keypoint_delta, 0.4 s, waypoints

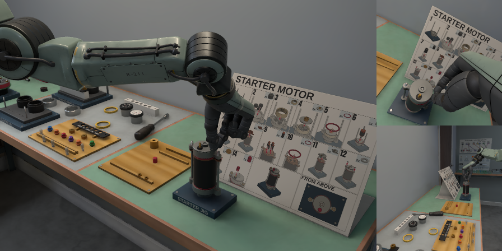R 62 407 776, -18 98 10, 71 6 71, 0, tips 20 47 148, 22 66 149, 8 53 83, -13 49 73. Base. Camera 580, 0 42 91, 100 1 0

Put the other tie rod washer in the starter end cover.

R493498510508502485507503485t500500500i500499500m500500500r500500500 B500500500
